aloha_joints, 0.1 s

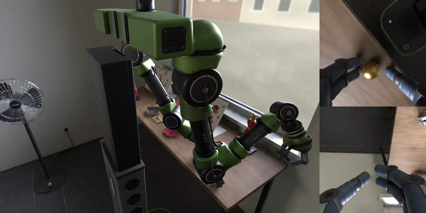R joints 16 7 127 -33 -104 -129, 476 -381 1143, 17 3 -98, -18 98 0, 7, tips 0 -13 145, 12 11 146, -12 11 147. L joints -52 25 45 6 -109 9, 340 -124 817, 0 0 -100, -74 68 0, 40, tips 0 29 145, 12 -29 146, -12 -29 146. Torso joints 777. Base. Camera -261 -642 1737, 41 77 -49, 88 -48 -2
[-0.901, 0.436, 0.779, 0.107, -1.904, 0.156, 0.32, 0.000, 0.029, 0.145, 0.012, -0.029, 0.146, -0.012, -0.029, 0.146, 0.272, 0.124, 2.219, -0.569, -1.810, -2.245, 0.06, 0.000, -0.013, 0.145, 0.012, 0.011, 0.146, -0.012, 0.011, 0.147, 0.777, 0.000, 0.000, 0.000]

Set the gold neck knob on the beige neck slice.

[-0.901, 0.440, 0.767, 0.106, -1.898, 0.155, 0.29, 0.000, 0.025, 0.145, 0.012, -0.026, 0.146, -0.012, -0.025, 0.146, 0.273, 0.125, 2.215, -0.567, -1.809, -2.245, 0.06, 0.000, -0.013, 0.145, 0.012, 0.012, 0.147, -0.012, 0.011, 0.146, 0.777, 0.000, 0.000, 0.000]
